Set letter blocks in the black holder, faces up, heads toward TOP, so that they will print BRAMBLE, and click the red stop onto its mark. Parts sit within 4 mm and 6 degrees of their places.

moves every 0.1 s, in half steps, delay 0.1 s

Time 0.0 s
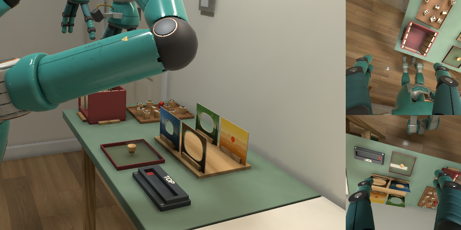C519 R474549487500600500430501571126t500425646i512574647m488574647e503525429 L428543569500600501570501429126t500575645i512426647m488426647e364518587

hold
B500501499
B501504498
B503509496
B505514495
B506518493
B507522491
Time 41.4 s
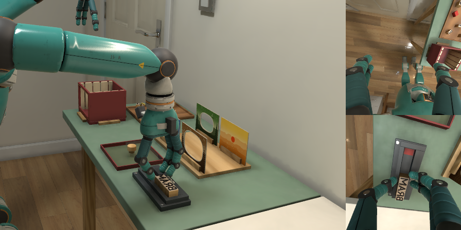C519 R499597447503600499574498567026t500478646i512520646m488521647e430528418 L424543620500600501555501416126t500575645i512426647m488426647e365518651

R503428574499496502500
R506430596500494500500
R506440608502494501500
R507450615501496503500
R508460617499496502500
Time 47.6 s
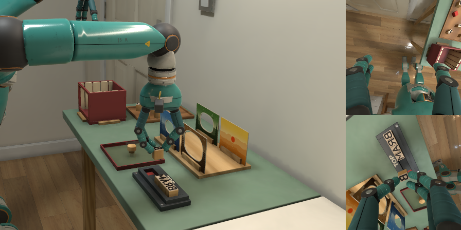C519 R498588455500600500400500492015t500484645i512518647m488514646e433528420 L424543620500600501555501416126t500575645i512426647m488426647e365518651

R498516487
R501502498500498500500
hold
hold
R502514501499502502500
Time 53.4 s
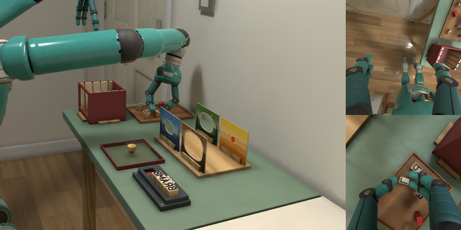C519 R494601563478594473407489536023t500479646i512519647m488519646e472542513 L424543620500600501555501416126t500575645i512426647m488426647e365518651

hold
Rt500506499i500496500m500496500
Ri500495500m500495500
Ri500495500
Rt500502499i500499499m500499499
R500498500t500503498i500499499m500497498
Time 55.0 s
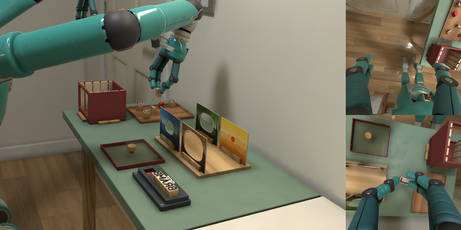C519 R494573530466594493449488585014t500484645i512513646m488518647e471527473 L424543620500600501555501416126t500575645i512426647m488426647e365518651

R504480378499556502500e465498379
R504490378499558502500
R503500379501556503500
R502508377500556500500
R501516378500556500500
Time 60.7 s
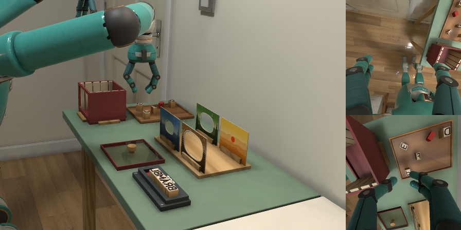C519 R479585564501600504597498522026t500478646i512521647m488522647e472526487 L424543620500600501555501416126t500575645i512426647m488426647e365518651

R489548571496510500500e493520582
R495534538498506499500e495516543
R498516512e500510513
hold
hold
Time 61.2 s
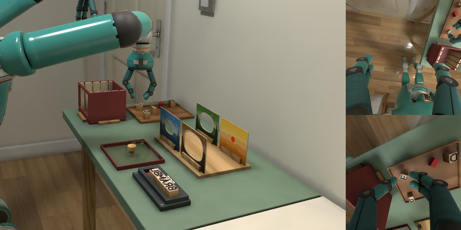C519 R476595581500600499599500513026t500478646i512521647m488522647e471530507 L424543620500600501555501416126t500575645i512426647m488426647e365518651

hold
R502510501
R503522499
R501528498
R500524500
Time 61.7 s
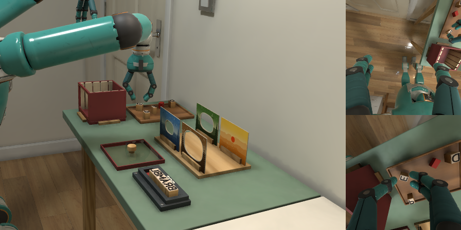C519 R476597580500600500599500513026t500478646i512521647m488522647e472532506 L424543620500600501555501416126t500575645i512426647m488426647e365518651

R500518500
R500510500
R500506500
hold
hold
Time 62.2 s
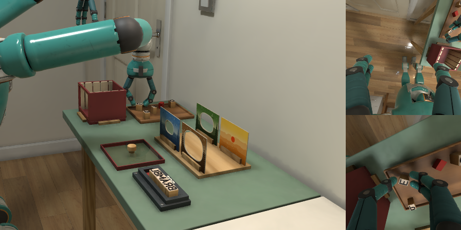C519 R476602580500600500599500513026t500478646i512521647m488522647e472534506 L424543620500600501555501416126t500575645i512426647m488426647e365518651

hold
Rt500506500i500495500m500494500
hold
Ri500495500
Rt500502499i500499499m500498499
Rt500504498i500498499m500496498
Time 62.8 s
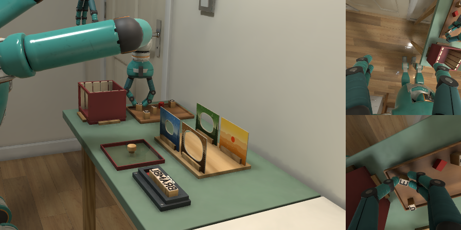C519 R476602580500600500599500513017t500483646i512516647m488518647e472534506 L424543620500600501555501416126t500575645i512426647m488426647e365518651

Ri500498499
R500490500t500504499m500495499
R500476500i500498500
R501456485500496500500
R507436456500490500500
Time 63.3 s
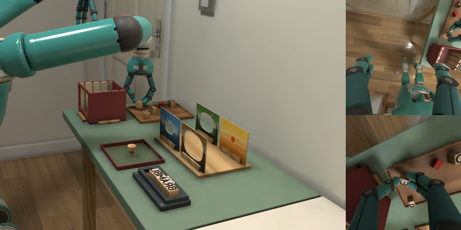C519 R476598580500600500599500514015t500484645i512514646m488518647e472533506 L424543620500600501555501416126t500575645i512426647m488426647e365518651

R513428425500486500500e502462424
R515438399500482500500e501466401
R516452384499480502500e498482388
R517462380499480502500e490488386
R517470378499480502500
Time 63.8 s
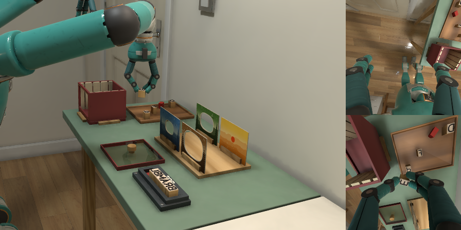C519 R480581552500600501595500531015t500484645i512513646m488518647e471525477 L424543620500600501555501416126t500575645i512426647m488426647e365518651

R517478375497480501500
R518488373498480499500
R519494374500480500500
R519498374499480502500
R518502372497480501500
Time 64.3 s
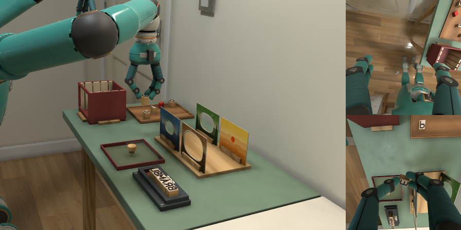C519 R485577520500600501588499547015t500484645i512513646m488518647e464527452 L424543620500600501555501416126t500575645i512426647m488426647e365518651

R518506373498480499500
R518510376498480499500
R518518376499480502500
R518524376499480502500e434516437
R519532379498480499500e436518446
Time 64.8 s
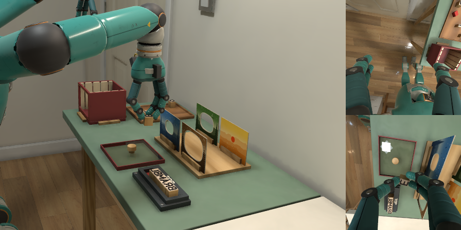C519 R489580485500600501578500563015t500484645i512513646m488518647e446531428 L424543620500600501555501416126t500575645i512426647m488426647e365518651

R517538382498480499500t500504499i500499500m500494498e440518455
R516542398498484499500
R511542429498488499500
R506532460
hold
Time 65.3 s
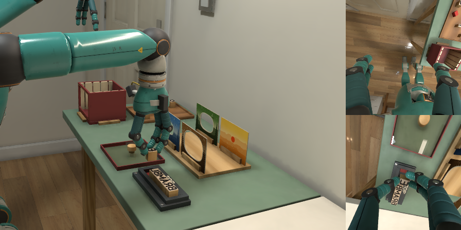C519 R493591458500600500567500574014t500484645i512513646m488518647e431534417 L424543620500600501555501416126t500575645i512426647m488426647e365518651

R501502498
hold
hold
R499512502499498497500
R499524502498496495500
R499528502498498495500
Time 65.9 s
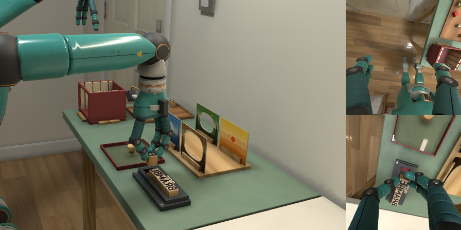C519 R493593458501600499567500574014t500484645i512512646m488518647e431534416 L424543620500600501555501416126t500575645i512426647m488426647e365518651

R500524500
R501518498
R501514498
R502508496
R502504496
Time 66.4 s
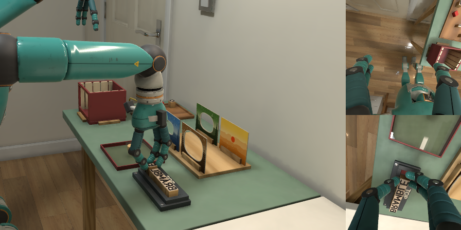C519 R493599458503600499566499575014t500484645i512512646m488518647e430534416 L424543620500600501555501416126t500575645i512426647m488426647e365518651

hold
hold
hold
Rt500502499m500497499
Rt500501500m500499500
Rt500498500i500502500m500502500
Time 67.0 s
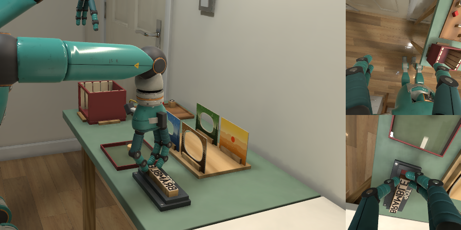C519 R493599458503600499566499575014t500484645i512512646m488518647e430534416 L424543620500600501555501416126t500575645i512426647m488426647e365518651

Rt500497500i500503500m500503500
Rt500496500i500505500m500504500
Rt500495500i500506500
Ri500505501m500501500
Rt500498500i500504501
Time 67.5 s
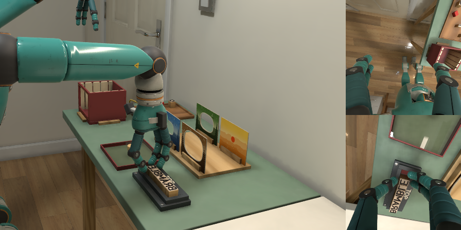C519 R493599458503600499566499575024t500479646i512518646m488522647e430534416 L424543620500600501555501416126t500575645i512426647m488426647e365518651

hold
Rm500499499
R500492500
R500476500
R501448512500496500500
R501418532499488502500
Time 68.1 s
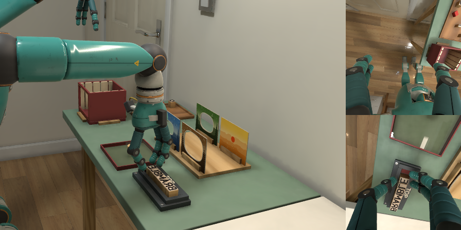C519 R493595458503600499566499575026t500478646i512520647m488521646e430534416 L424543620500600501555501416126t500575645i512426647m488426647e365518651

R500412564501482503500
R499432595502480501500
R499458613500480500500
R499478622499480502500
R499490626499480502500
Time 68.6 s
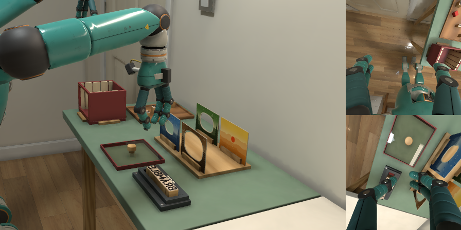C519 R493578477503600500554499584026t500478646i512520647m488521646e441531424 L424543620500600501555501416126t500575645i512426647m488426647e365518651

R499496626500480500500
R499500626502480501500e564488579
R498500623502480501500e558482587
R500498624502480501500
R500502624500480500500
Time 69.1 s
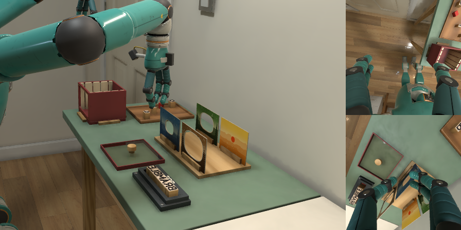C519 R493577512502600500537500593026t500478646i512520647m488521646e461528445 L424543620500600501555501416126t500575645i512426647m488426647e365518651

R499506626500480500500
R499508626502480501500
R498512623502480501500e525500611
R499518622501480498500e515498612
R499524622501480498500
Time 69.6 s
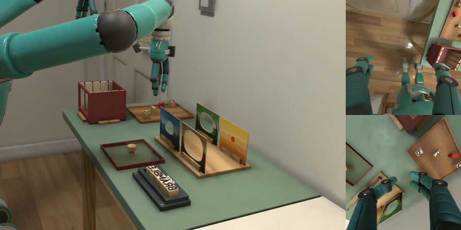C519 R493579547500600500518500598026t500478646i512520647m488521646e472527476 L424543620500600501555501416126t500575645i512426647m488426647e365518651

R498532619500480500500
R499542617502480501500
R501548614503480499500
R499548595501482498500
R498546567501488498500e481524569
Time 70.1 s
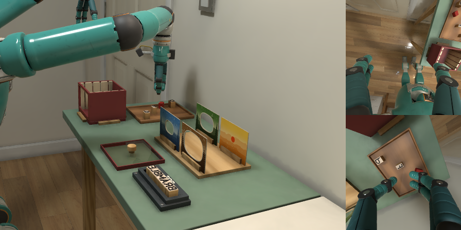C519 R493589580499600500499500600026t500478646i512520647m488521646e471533509 L424543620500600501555501416126t500575645i512426647m488426647e365518651

R501532537
R502514513
hold
hold
hold
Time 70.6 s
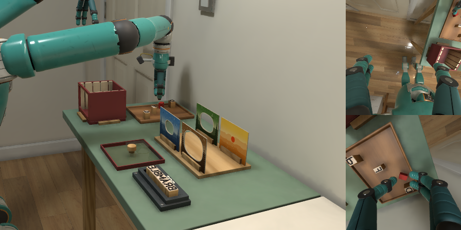C519 R493596589500600500494500600026t500478646i512520647m488521646e468537519 L424543620500600501555501416126t500575645i512426647m488426647e365518651

R501510498
R501522498500502500500
R501526498
R501524498
R500518500
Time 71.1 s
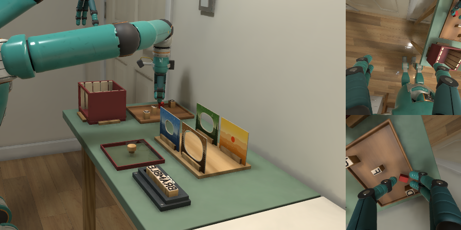C519 R493600589500600500495500600026t500478646i512520647m488521646e469539518 L424543620500600501555501416126t500575645i512426647m488426647e365519651

R500510500
R500504500
R500502500
hold
hold
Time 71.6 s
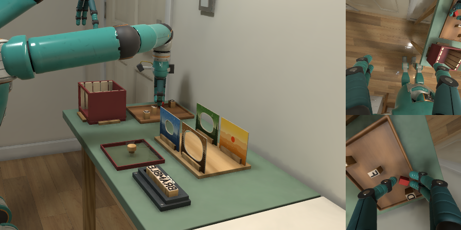C519 R493602589500600500495500600026t500478646i512520647m488521646e469540518 L424543620500600501555501416126t500575645i512426647m488426647e365519651

Rt500505500i500495500m500496500
Rt500506500
Ri500494500m500495500
Rt500504500m500495500
R500496500t500502499i500499499m500499499
R500484500t500505498i500497499m500497499
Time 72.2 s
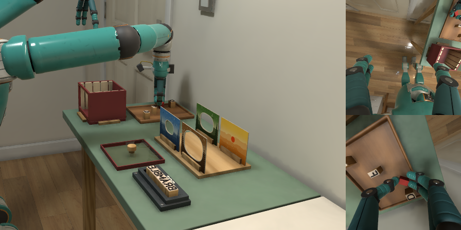C519 R493602589500600500494500600016t500483646i512514647m488517647e469540518 L424543620500600501555501416126t500575645i512426647m488426647e365519651

R500466496500502500500i500498499
R500442475500506500500m500496499
R499424450500512500500i500498500m500495499e509452446
R501420421500518500500e513448421
R501428401499520502500e512454405
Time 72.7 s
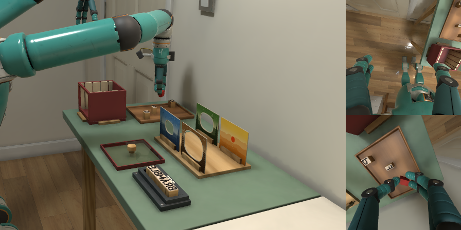C519 R493588581501600500501500600014t500485645i512512646m488518647e470533512 L424543621500600501555501416126t500575645i512426647m488426647e365519651

R500438394499520502500
R498446388499520502500
R499456384499520502500
R500466380499522502500
R500476376499522502500
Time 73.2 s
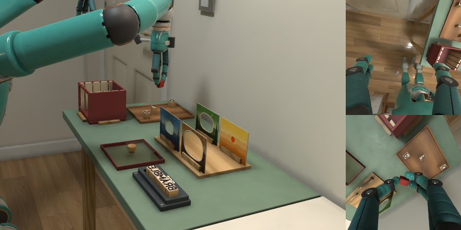C519 R492573551500600500521500598013t500485645i512511646m488518647e472525483 L424543620500600501555501416126t500575645i512426647m488426647e365519651

R500486376499520502500e473498388
R500492373499520502500e465502391
R500498376499520502500e457508393
R500508376499522502500m500494498
R500512377500520500500
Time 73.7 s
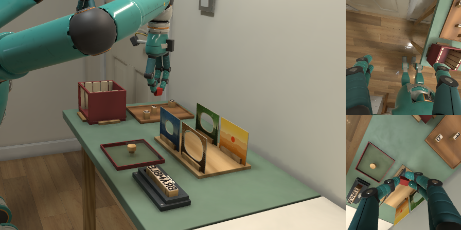C519 R492570516500600501540499592013t500485645i512511646m488518647e463525452 L424543620500600501555501416126t500575645i512426647m488426647e365519651

R500522376498520499500
R500530377497520501500
R499538382499520502500
R500548385499522502500
R500558389500522500500
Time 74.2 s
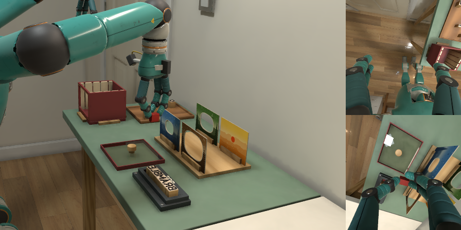C519 R492579479500600501559500581013t500485645i512511646m488518647e442532424 L424543620500600501555501416126t500575645i512426647m488426647e365518651

R501562396500520500500e439518454
R500556423498514499500
R500544453498508499500
R501526478
R501508494
